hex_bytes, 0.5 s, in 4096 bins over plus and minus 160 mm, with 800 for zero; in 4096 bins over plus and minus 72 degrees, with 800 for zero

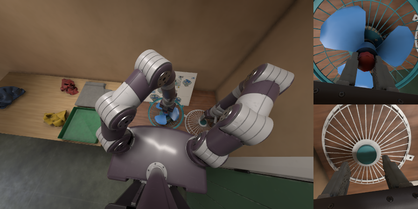R 373 752 253, 0 100 -1, -99 0 12, 63. L 69 703 302, 0 100 0, 90 0 -44, 31. Base. Camera 866, 0 89 45, 100 0 0

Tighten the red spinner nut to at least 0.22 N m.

7FB8008028008008005478057F68018007FD7C28DD800800800
